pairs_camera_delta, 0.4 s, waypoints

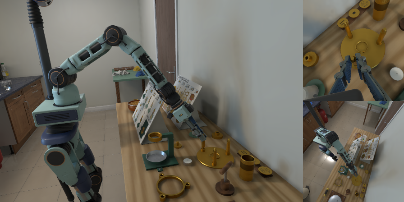R 246 170 959, 62 78 4, -33 31 -89, 14. Base. Camera 565, -6 -95 -31

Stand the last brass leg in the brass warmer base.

position x=+1 y=+11 z=+5 rotation rx=-0.2 ry=-0.1 rz=+0.0 grip=-14 | base forward=+0 left=+0 turn_left=+0.0
